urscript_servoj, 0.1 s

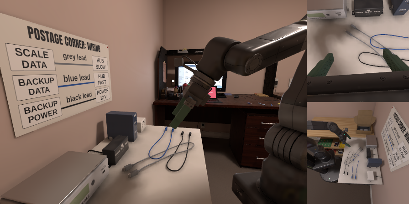R joints -9 -4 113 -21 43 38, 432 -55 190, 52 -16 -84, -29 -96 0, 110. Torso joints 294. Camera 551 382 334, -11 -97 -21, -99 12 -2
servoj([-0.1636, -0.0752, 1.9757, -0.3631, 0.7477, 0.6686])
rq_move(0)
set_torso([0.294])

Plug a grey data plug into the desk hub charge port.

servoj([-0.1642, -0.0812, 1.9637, -0.3567, 0.7650, 0.6599])
set_torso([0.269])
